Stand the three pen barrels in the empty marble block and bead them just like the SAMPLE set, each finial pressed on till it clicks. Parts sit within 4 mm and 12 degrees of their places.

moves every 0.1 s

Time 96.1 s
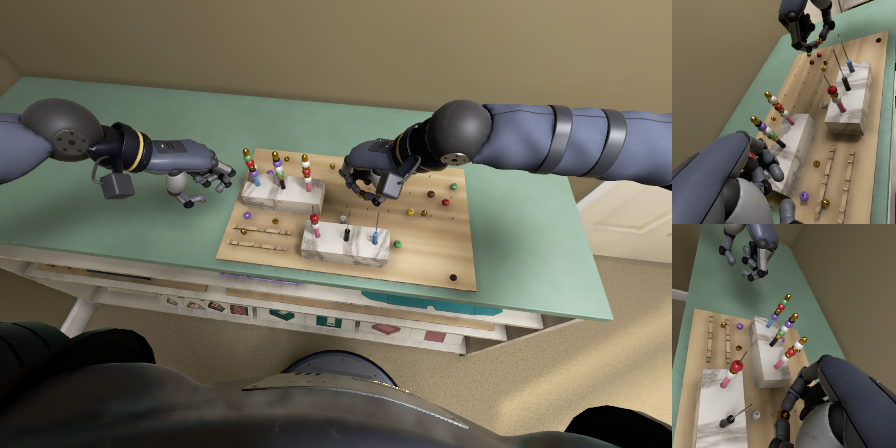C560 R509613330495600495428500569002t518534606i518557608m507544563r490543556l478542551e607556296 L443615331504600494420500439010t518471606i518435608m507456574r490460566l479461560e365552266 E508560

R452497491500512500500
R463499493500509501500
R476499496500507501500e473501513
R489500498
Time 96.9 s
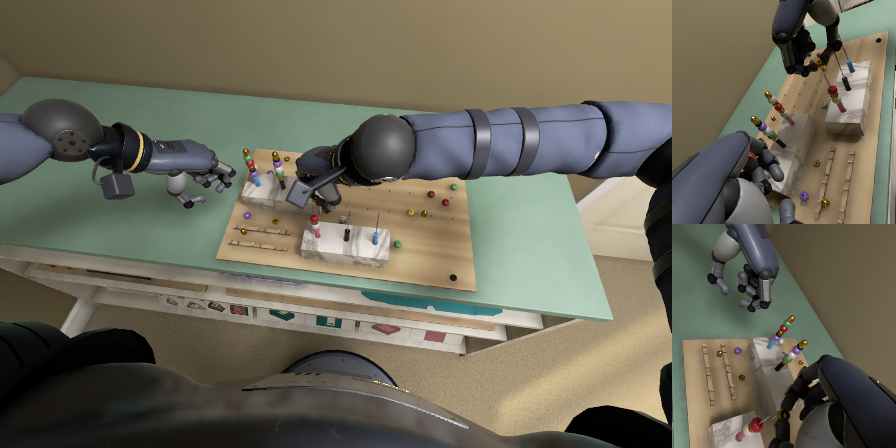C560 R492612327494600496439500579002t518534606i518557608m507544563r490543556l478542551e591558306 L443615331504600494420500439010t518471606i518435608m507456574r490460566l479461560e365552266 E508560

R494507498
R495508499
R498508499
R500506499
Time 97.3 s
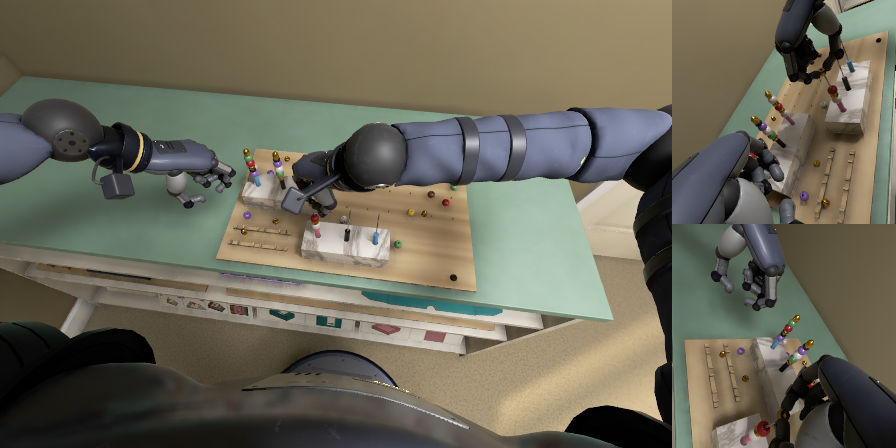C560 R490615326494600496439500579002t518534606i518557608m507544563r490543556l478542551e589561307 L443615331504600494420500439010t518471606i518435608m507456574r490460566l479461560e365552266 E508560

R500506499
R501509499
R502512498
R502514498
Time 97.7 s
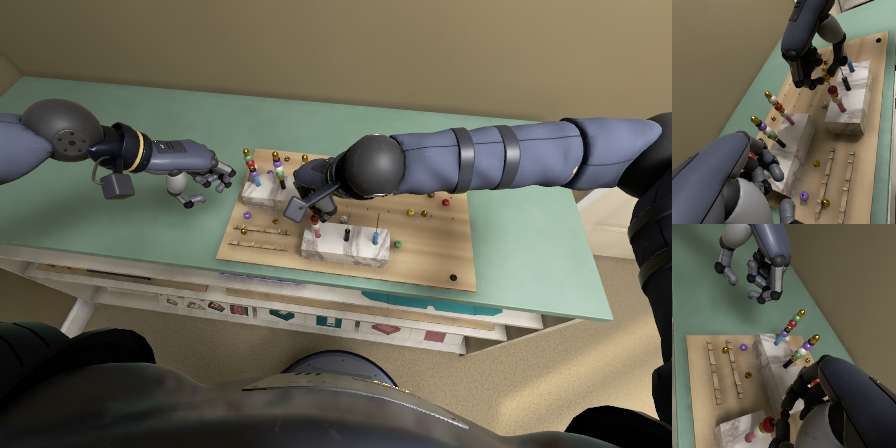C560 R490619326494600496439500579002t518534606i518557608m507544563r490543556l478542551e589563306 L443615331504600494420500439010t518471606i518435608m507456574r490460566l479461560e365552266 E508560

R502513497
R502508498
R501503499
Rt500505498m500501499
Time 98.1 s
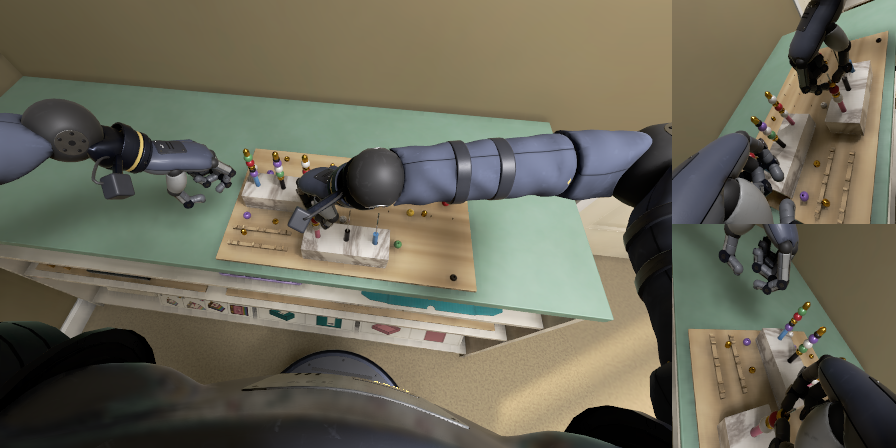C560 R491623325494600496439500579002t518534606i518557608m507544563r490543556l478542551e589566306 L443615331504600494420500439010t518471606i518435608m507456574r490460566l479461560e365552266 E508560

hold
Rt500504498i501494497 L500499501t499503501i499497500
Rt500501499i500498499m500499501 L501496507
Rt500499500i500501500 L502491516
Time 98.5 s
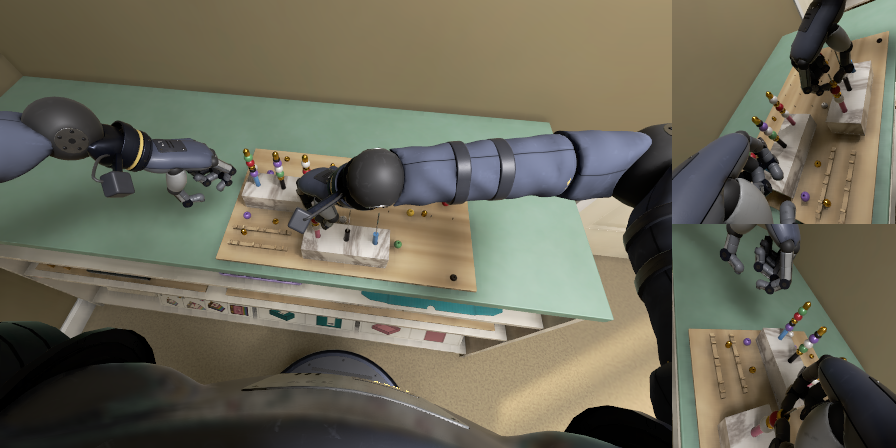C560 R491623325494600496439500579002t518534606i518557608m507545563r490543556l478542551e590566306 L444614332504600494420500439014t517473607i517433608m507456574r490460566l479461560e365552268 E508560

Rt500498500i500502500 L502484529t500501500i500499500
R500499501t500496501i500503500 L503481539
R502497502t500495500i499504500 L504489546
R504495503t500497500i499506500m500499505r500499502l500499504 L505503548
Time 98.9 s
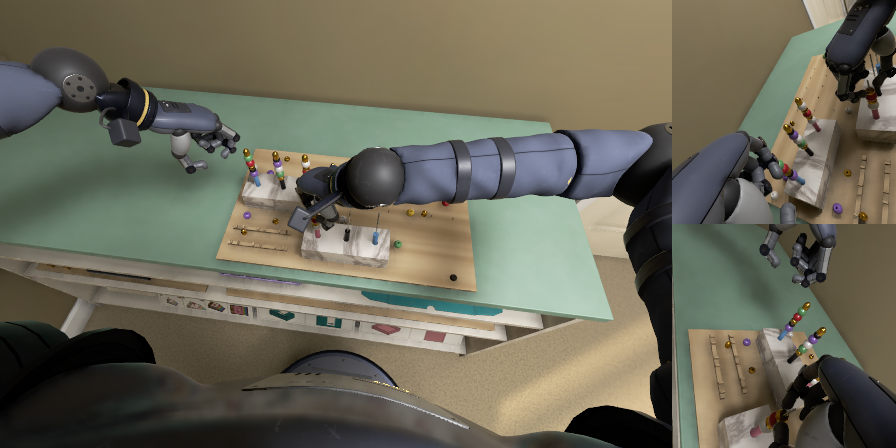C560 R491622325494600496439500579008t518530607i518561608m507544563r490543556l478542551e590566306 L445608348504600494420500439015t517474607i517432608m507456574r490460566l479461560e369548280 E508560

R505491504m500499507r500498506l500499503 L504521543
R507489504m500499507r500499505l501498506 L503535536e518503532
R514488501m500500505l500500503 L502541529e518507529
R523487497500499500500m500501504r500500502l500500503 L501541525e518510526
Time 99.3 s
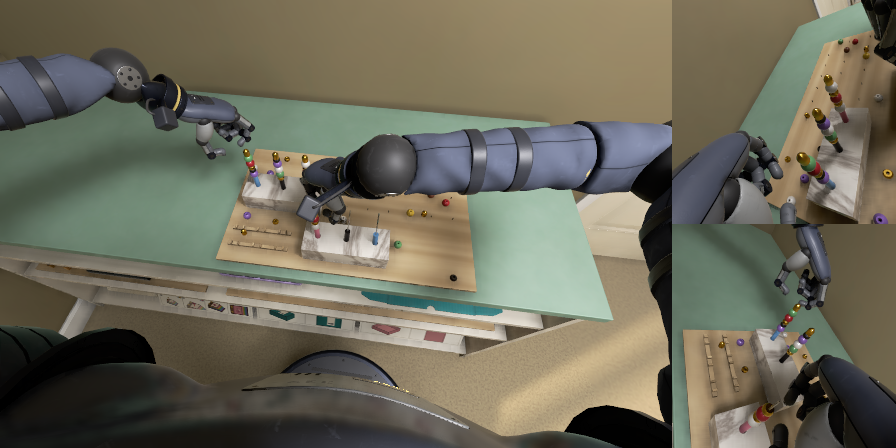C560 R494619327494600496439500579011t518528607i517565608m507543571r490541561l478540556e594563304 L446619363504600494420500440015t517474607i517432608m507456574r490460566l479461560e377549295 E508560

R534482494500498500500r500500502 L501540522
R543479492500497500500r500500502e542479475 L502539522
R548480492500497499500r500500502l501500501 L502538522
R550483491499497499500r500500502 L502536522
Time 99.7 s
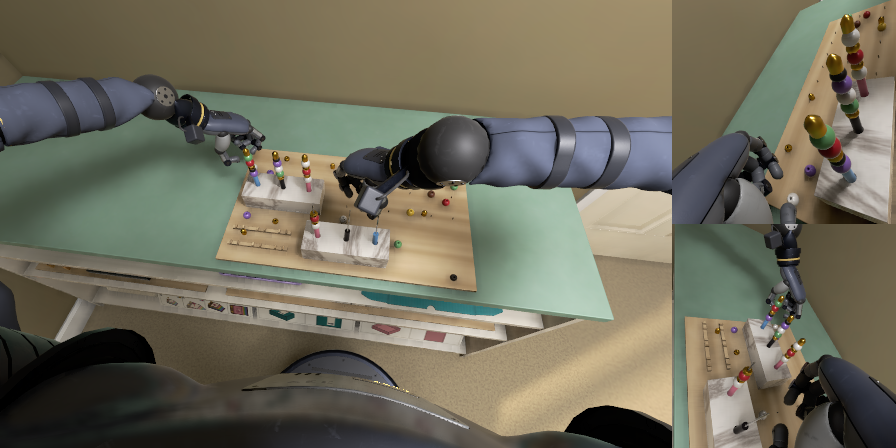C560 R512610324495600496436500577011t518528607i517565608m507544574r490541564l478540558e610555294 L447637374504600494420500440015t517474607i517432608m507456574r490460566l479461560e385556304 E508560

R551489491499496500500 L501530517
R553495491499496500500r500499501l500499501 L500521511
R553502490500496500500r500499501e536496448 L500510506
R553507490500496500500e530496448
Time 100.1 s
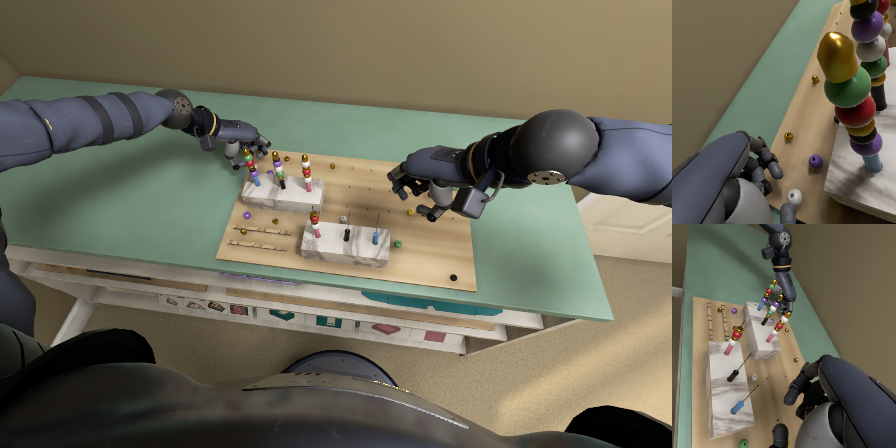C560 R532607320495600495433500574011t518528607i517565608m507544574r490540566l479539559e628552273 L447647380504600494420500439015t517474607i517432608m507456574r490460566l479461560e391563308 E508560

R552511491500496500500e525500447
R551512492499497499500
R549512492499497499500
R545511492500497500500
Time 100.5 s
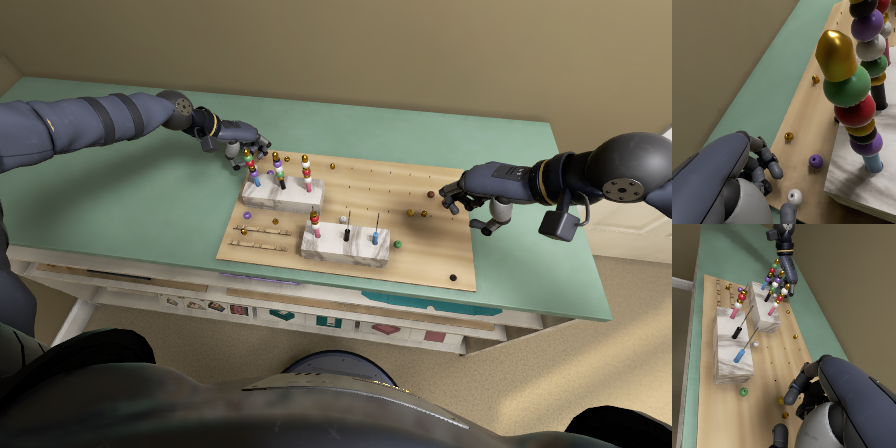C560 R557612316495600495429500570011t518528607i517565608m507544574r490540566l478539559e637553251 L447647380504600494420500439015t517474607i517432608m507456574r490460566l479461560e391563309 E508560

R534509494500497500500
R522506496
R511503499
hold
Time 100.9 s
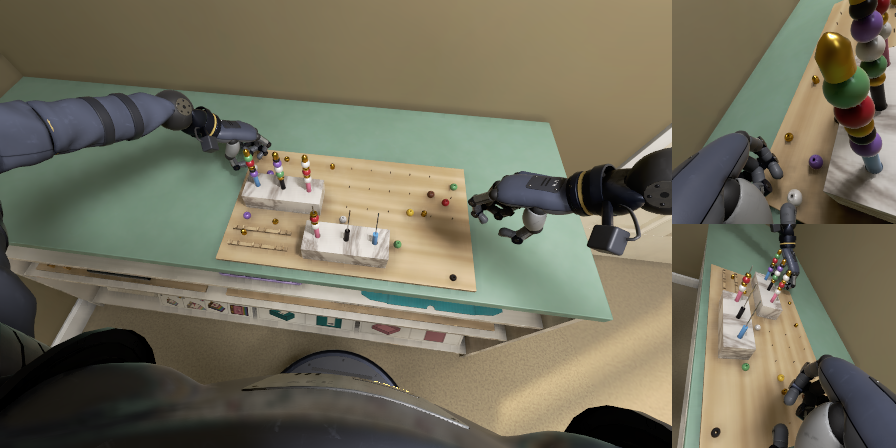C560 R567615314495600495427500568011t518528607i517565608m507544574r490540566l478539559e638553241 L447647380504600494420500439015t517474607i517432608m507456574r490460566l479461560e391563309 E508560

hold
hold
L500504499
L500509499
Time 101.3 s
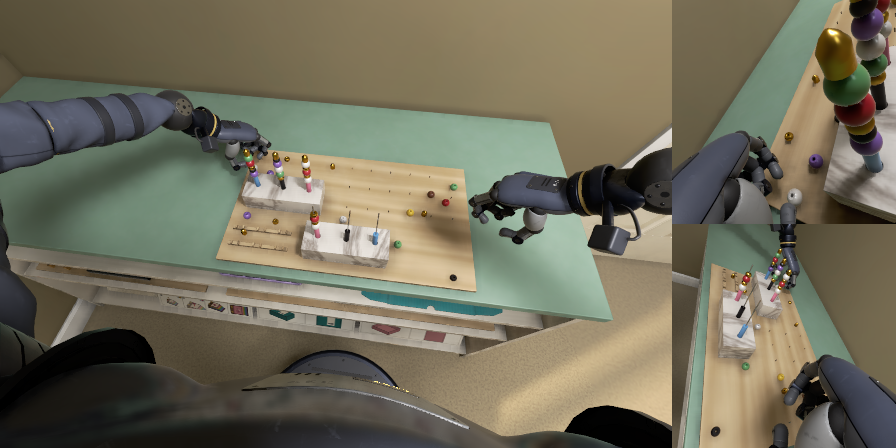C560 R567615314495600495427500568011t518528607i517565608m507544574r490540566l478539559e638553241 L447648380504600494421500439015t517474607i517432608m507456574r490460566l479461560e391564309 E508560

L500511500
L500511500t500496500i500504500
L500510500t500495500i500505500
L500508500i501505500
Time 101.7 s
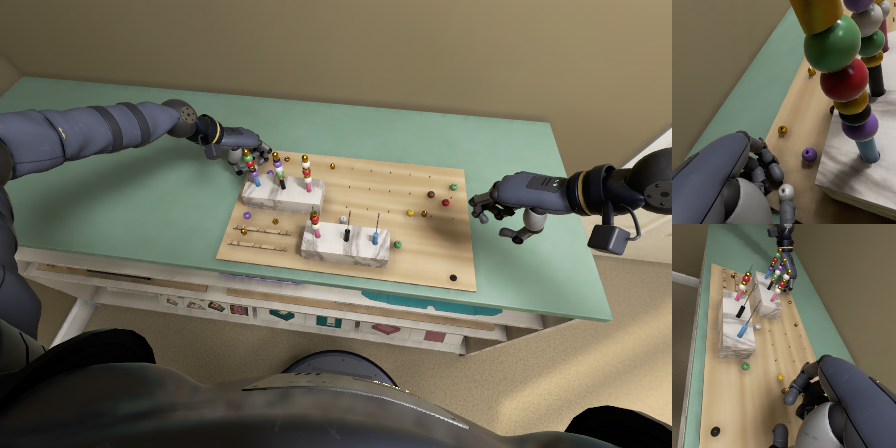C560 R567615314495600495427500568011t518528607i517565608m507544574r490540566l478539559e638553241 L447652380504600494421500439010t517471607i517435608m507456574r490460566l479461560e392567309 E508560

Li501505500
L500501500t500498500i500505500
Lt500498500i500505500
Lt500501499i500501499
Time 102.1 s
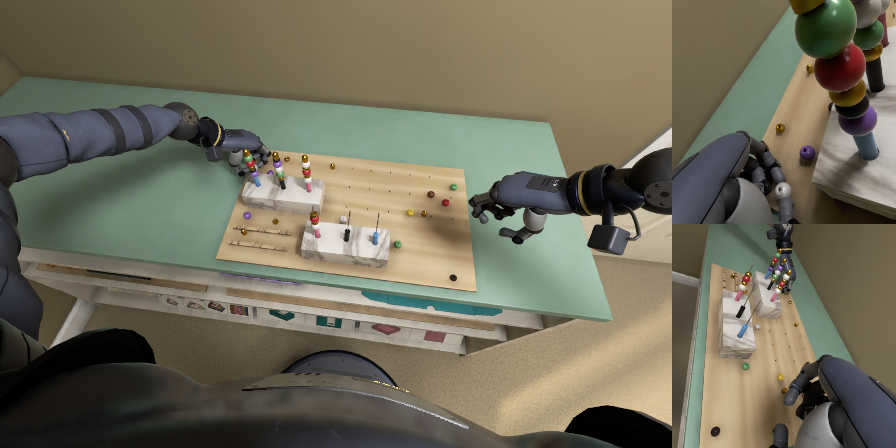C560 R567615314495600495427500568011t518528607i517565608m507544574r490540566l478539559e638553241 L447654380504600494421500439006t517469607i518440608m507456574r490460566l479461560e392567309 E508560

Lt501499498i501502498m500500499r500500499l500500499
Lt501496497i501504497m500500497r500500497l500500497
L500499500t501495498i501505498l501500497
L500492500t500495499i501506498m500500497r500500497
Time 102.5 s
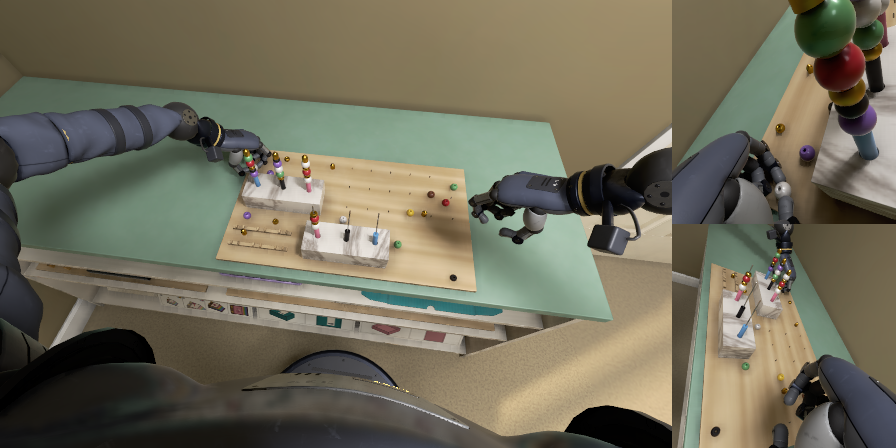C560 R567615314495600495427500568011t518528607i517565608m507544574r490540566l478539559e638553241 L447654380504600494420500439005t518468605i518440607m507456572r490460564l479461558e392567309 E508560

L500484499i501507498m500500497r500500497l501499497e496487500
L503477496t500495498m500500497
L505471493m500500497r500500497l500500498
L508461490m500500497r500499497l500500498
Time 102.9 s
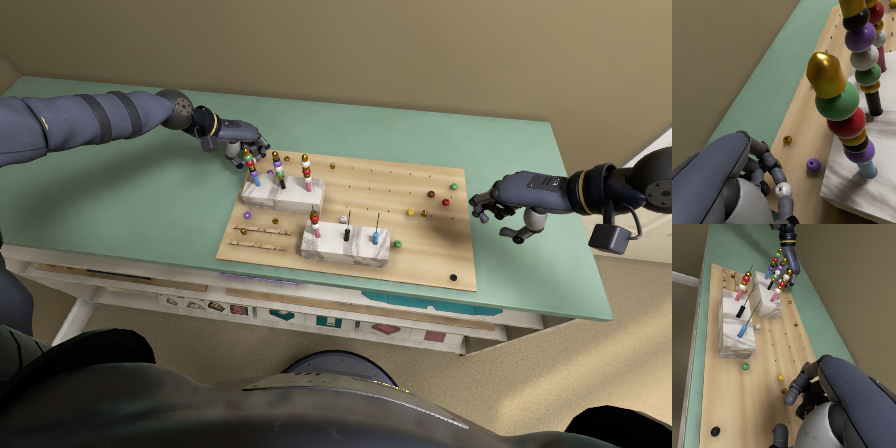C560 R567615314495600495427500568011t518528607i517565608m507544574r490540566l478539559e638553241 L448646379504600495420500439004t518468606i518441608m507456568r490460561l479460555e389560308 E508560

L510453487e488471491
Re500500500 L512449485i501507496m500500497r500499498l500499498e489470490
L513449484e490472489
L516453479e491477489
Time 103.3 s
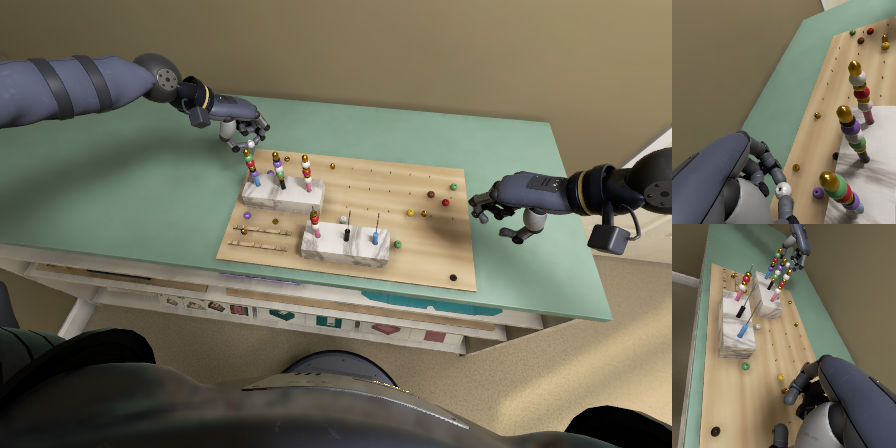C560 R567615314495600495427500568011t518528607i517565608m507544574r490540566l478539559e638554241 L453623372504600495421500439004t518467606i518441608m507456564r490459557l479460552e384548304 E508560

L521458474m500499498r500499499l500499499e493480490
L526467468e495481491
L530476462
L533484459r499499499
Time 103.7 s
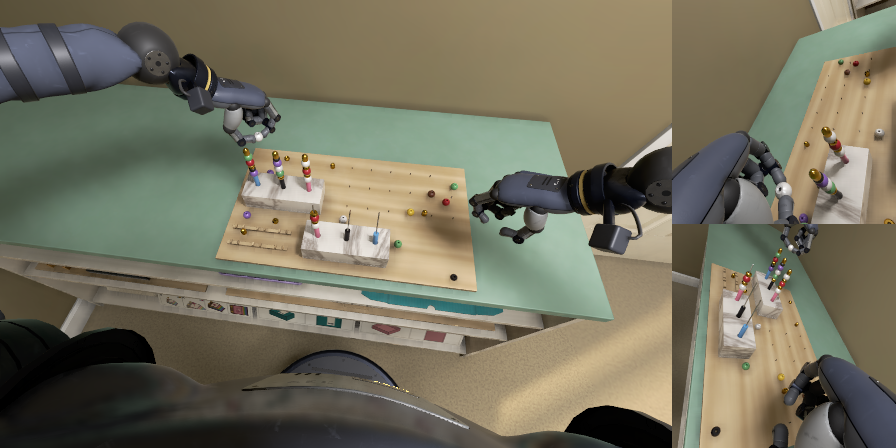C560 R567615314495600495427500568011t518528607i517565608m507544574r490540566l478539559e638554241 L462609361504600495421500439004t518467606i518441608m507455562r490458557l478459551e382540299 E508560

L534491458
L534500457
L533506457
L532510459
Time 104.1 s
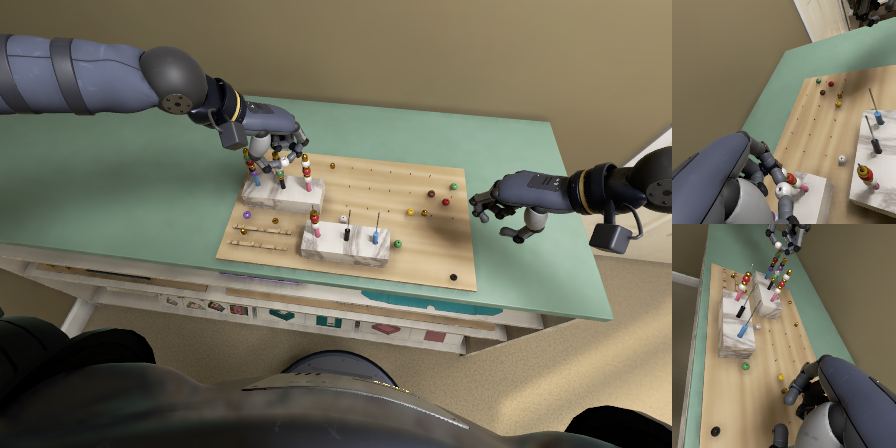C560 R567614314495600495427500568011t518528607i517565608m507544574r490540566l478539559e638554241 L479607340504600495420500439004t518467606i518441608m507455562r489457556l478459551e385537302 E508560

L529511463
L522510472e514502515
L515506482
L507503491
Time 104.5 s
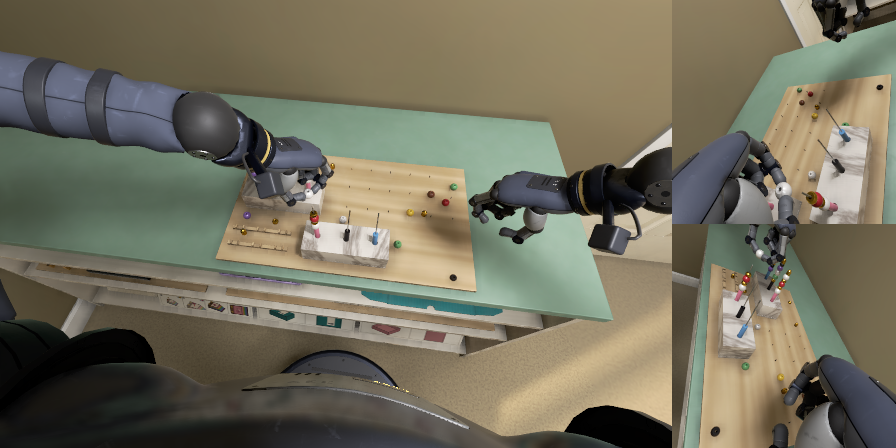C560 R567615314495600495427500568011t518528607i517565608m507544574r490540566l478539559e638554241 L488611328504600495420500439004t518467606i518441608m507455562r489457556l478459551e390538308 E508560

L502501497
hold
hold
L501505498
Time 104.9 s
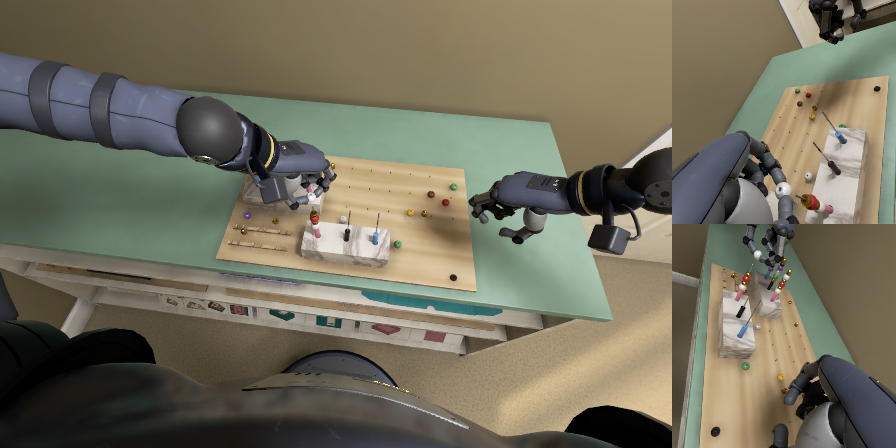C560 R567615314495600495427500568011t518528607i517565608m507544574r490540566l478539559e638554241 L489612327504600495421500439004t518467606i518441608m507455562r489457556l478459551e391539308 E508560

L501509497
L501509498
L500508499
L500507499
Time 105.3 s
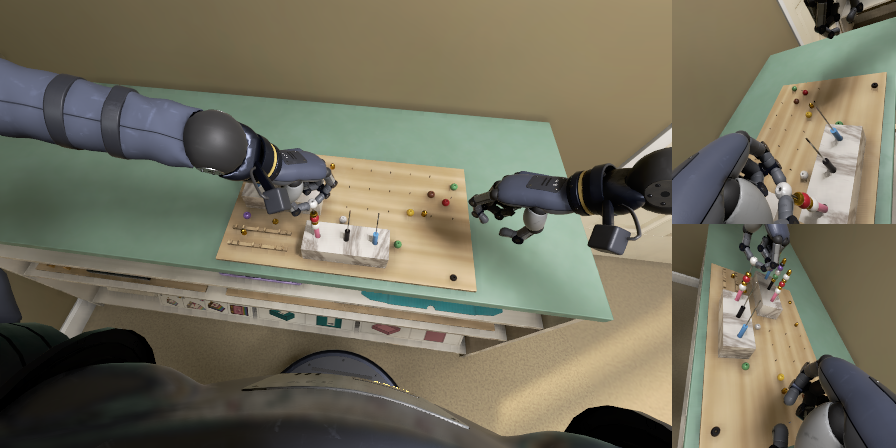C560 R567615314495600495427500568011t518528607i517565608m507544574r490540566l478539559e638554241 L490616326504600494420500439004t518467606i518441608m507455562r489457556l478459551e391541309 E508560

L501507499
L502510498
L502512497
L501508498
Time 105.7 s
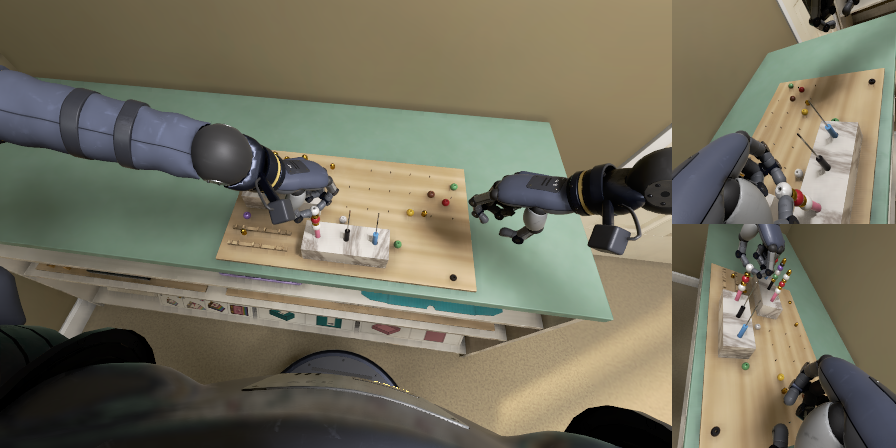C560 R567615314495600495427500568011t518528607i517565608m507544574r490540566l478539559e638554241 L490620325504600494421500439004t518467606i518441608m507455562r489457556l478459551e392544311 E508560

hold
L500500499
hold
Lt500497498i501506497
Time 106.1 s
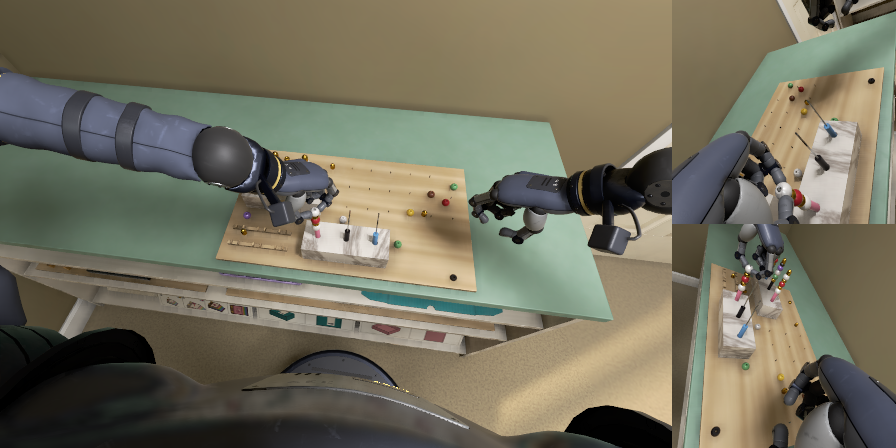C560 R567615314495600495427500568011t518528607i517565608m507544574r490540566l478539559e638554241 L490620325504600494421500439004t518467606i518441608m507455562r489457556l478459551e392545311 E508560

Lt500499499i500502499
Lt500501500i500499500
Lt500502500i500498500
Lt500504501i500497499
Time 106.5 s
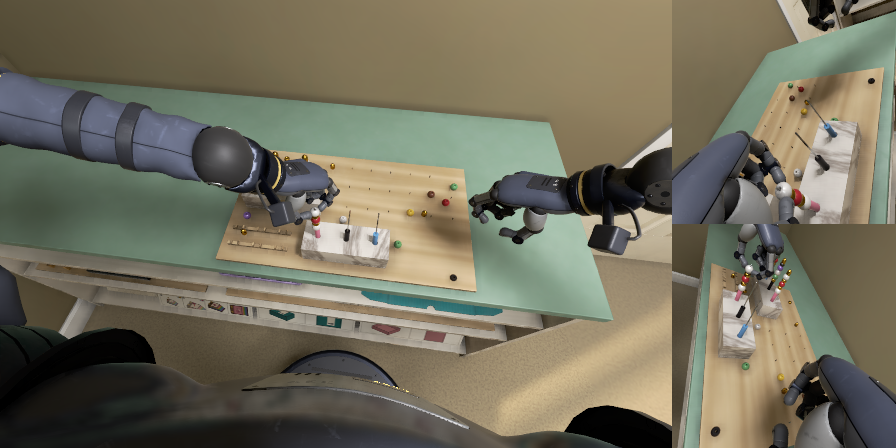C560 R567615314495600495427500568011t518528607i517565608m507544574r490540566l478539559e638554241 L490620325504600494421500439007t518469606i518439608m507455562r489457556l478459551e392545311 E508560

Lt500505500i500496499
Lt500504500i499495500m500501505r500500503l500500503
Lt500501499m500501506r500501504l500501503
Lm499500507r500502507l501502506
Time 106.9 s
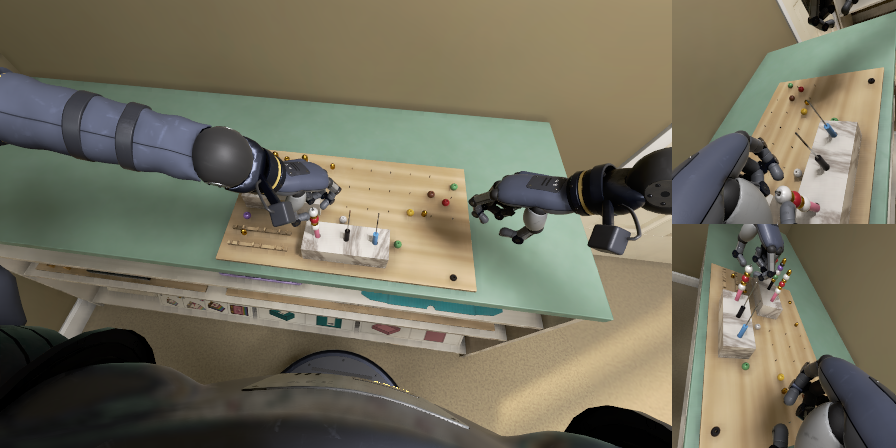C560 R567615314495600495427500568011t518528607i517565608m507544574r490540566l478539559e638554241 L490620325504600494421500439013t518473606i517434608m507456568r490458559l478459554e392545311 E508560

Lm499500506r500501504
L500499500m500500505r500499503l500500503
L499497502r500500502l500500502
L498494504m500500502r500501503
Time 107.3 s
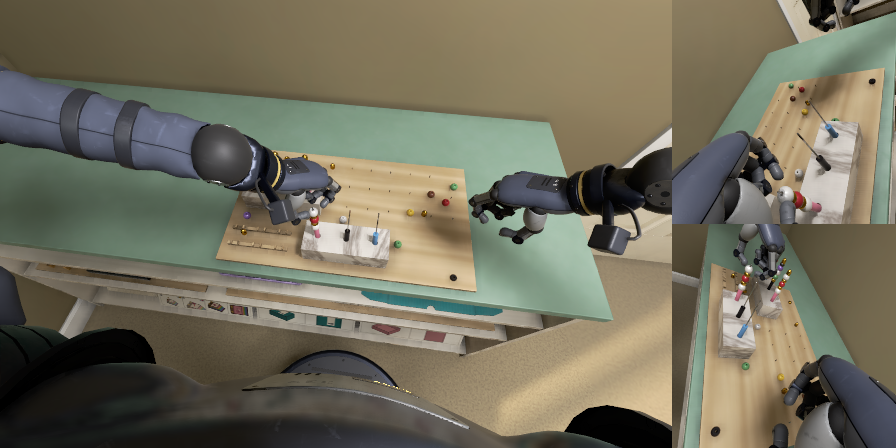C560 R567615314495600495427500568011t518528607i517565608m507544574r490540566l478539559e638554241 L490619325504600494420500439013t518473606i517433608m506456573r490459564l478461558e392544311 E508560

L496492505
L494489508l501500501
L493488515500502500500e495485494
L492487523500505500500
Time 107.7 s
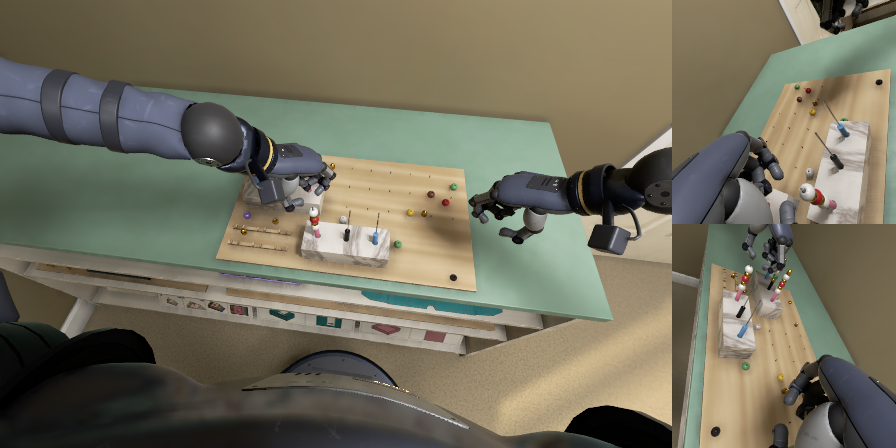C560 R567615314495600495427500568011t518528607i517565608m507544574r490540566l478539559e638554241 L488615330504600494419500441013t518473606i517433608m506456574r490460566l479461559e391540309 E508560

L489484533500507500500
L485481542500508500500
L483484549500509500500
L483491551500510500500
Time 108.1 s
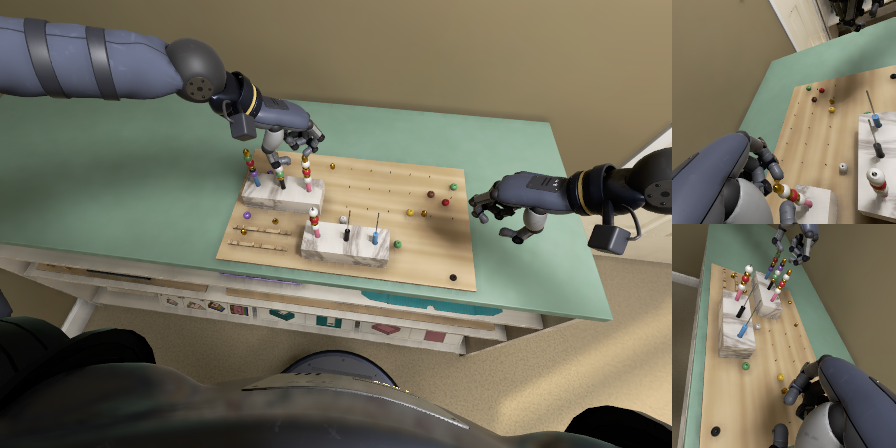C560 R567615314495600495427500568011t518528607i517565608m507544574r490540566l478539559e638554241 L481608349503600494413500451013t518473606i517433608m506456574r490460566l479461559e390535307 E508560

L483503550500510500500
L483513549500510500500
L484523546501510500500
L486530542501509500500
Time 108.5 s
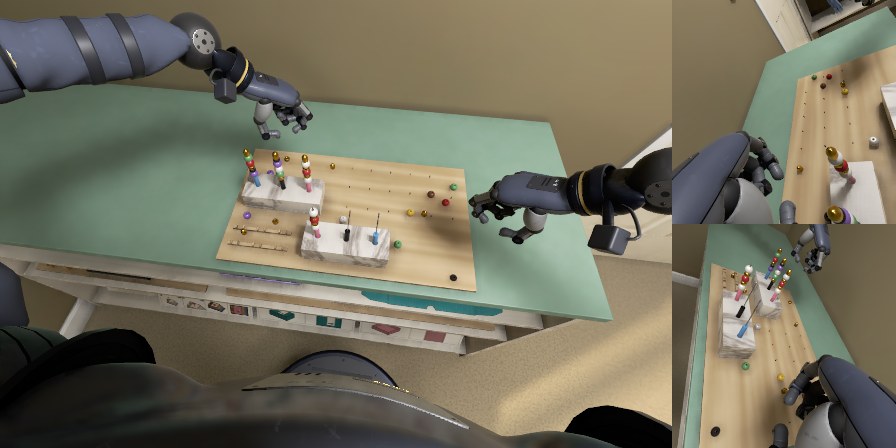C560 R567615314495600495427500568011t518528607i517565608m507544574r490540566l478539559e638554241 L474615370502600493406500465013t518473606i517433608m506456574r490460566l479461559e394545312 E508560

L488535535501509500500e520527517
L491537528501509500500e523526516
L492539522501508500500
L493540518501508500500
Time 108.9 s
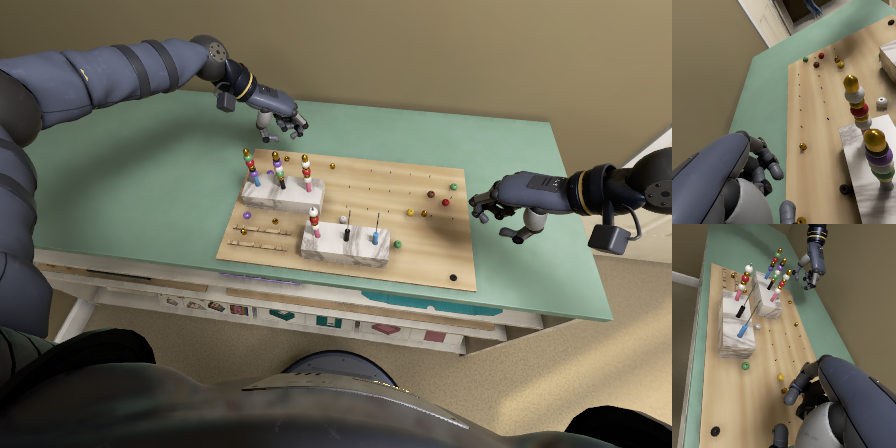C560 R567615314495600495427500568011t518528607i517565608m507544574r490540566l478539559e638554241 L471629381502600493403500476013t518473606i517433608m506456574r490460566l479461559e404557319 E508560

L494541516501507500500
L495539515501507501500
L496531511500506501500
L498521508500504500500
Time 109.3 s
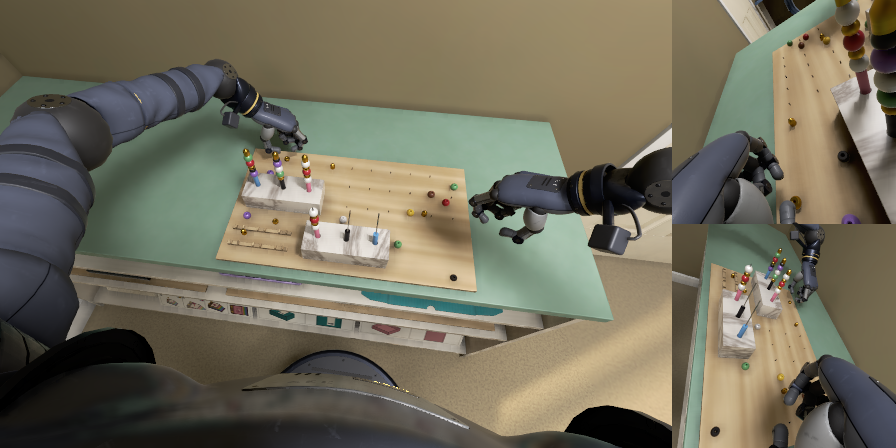C560 R567615314495600495427500568011t518528607i517565608m507544574r490540566l478539559e638554241 L468646387501600493401500487013t518473606i517433608m506456574r490460566l479461559e415570322 E508560

L498511504
L499503501
hold
hold
